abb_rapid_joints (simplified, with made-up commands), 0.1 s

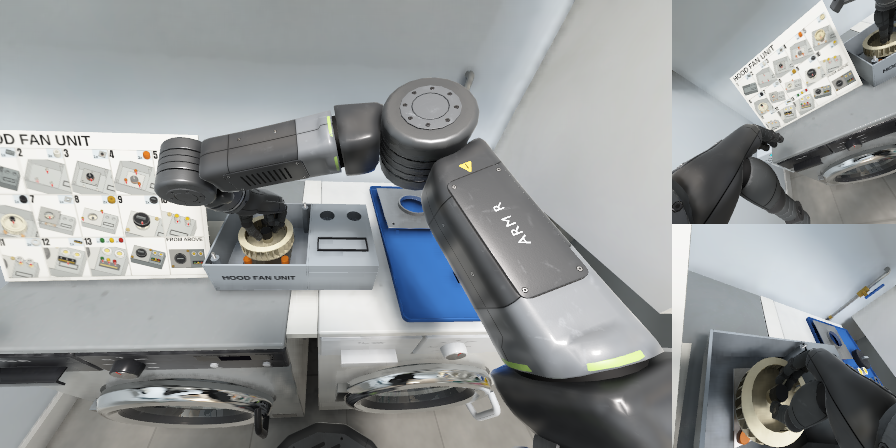R joints 120 3 -109 82 87 -100 130, 531 -18 87, 0 0 -100, 56 -83 0, 23, tips 16 28 124, 24 66 126, 6 65 125, -10 43 56, -22 42 51. L joints 124 100 -75 124 97 -92 20, 332 423 203, 0 0 -100, -100 9 0, 96, tips 15 12 123, 21 -106 124, 4 -106 125, -13 -107 122, -28 -104 102. Torso joints 203. Base. Head -20 35. Camera 143 -26 444, 69 -28 -67, -34 -94 5
T_ROB_R: MoveAbsJ [120.2,2.7,-109.3,82.3,87.0,-100.3,129.7], v10, fine, tool0;
T_ROB_R: g_MoveTo 22.7;
T_ROB_R: Set_thumb [16.3,27.7,124.1];
T_ROB_R: Set_index [24.0,66.0,125.7];
T_ROB_R: Set_middle [6.0,64.9,124.5];
T_ROB_R: Set_ring [-9.9,43.0,55.7];
T_ROB_R: Set_little [-21.7,41.7,50.9];
T_ROB_L: MoveAbsJ [124.4,99.9,-74.7,123.7,97.2,-92.1,20.1], v10, fine, tool0;
T_ROB_L: g_MoveTo 96.0;
T_ROB_L: Set_thumb [15.1,12.0,123.1];
T_ROB_L: Set_index [21.1,-105.7,124.2];
T_ROB_L: Set_middle [4.0,-106.2,125.3];
T_ROB_L: Set_ring [-12.5,-106.9,121.5];
T_ROB_L: Set_little [-28.1,-104.4,102.2];
Set_torso [203.0];
Set_base [0.0,0.0,0.0];
Set_head [-20.1,35.0];

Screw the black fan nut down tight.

T_ROB_R: MoveAbsJ [122.1,12.2,-109.2,96.5,77.0,-85.1,109.4], v600, fine, tool0;
T_ROB_R: g_MoveTo 24.4;
T_ROB_R: Set_thumb [16.1,26.8,124.0];
T_ROB_R: Set_index [24.1,66.5,125.6];
T_ROB_R: Set_middle [6.0,65.9,124.4];
T_ROB_R: Set_ring [-10.0,43.1,55.3];
T_ROB_R: Set_little [-21.4,41.7,50.9];
T_ROB_L: MoveAbsJ [124.4,99.9,-74.8,123.7,97.1,-92.0,20.1], v10, fine, tool0;
